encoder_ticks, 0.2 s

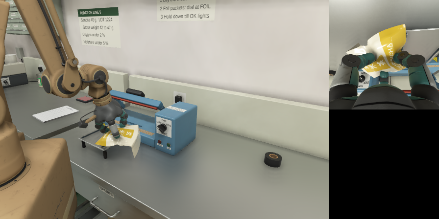R joints -40 20 165 0 74 -61, 317 237 141, 22 17 -96, -20 97 13, 46, tips 0 -33 119, 29 17 119, -30 17 119. Torso joints 159. Camera 381 -510 501, 15 92 -36, 99 -16 0
1595,2281,3929,2043,2889,1354,46,0,-33,119,29,17,119,-30,17,119,159

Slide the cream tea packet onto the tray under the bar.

1560,2288,3929,2049,2880,1279,31,0,-31,118,26,16,117,-27,16,118,159
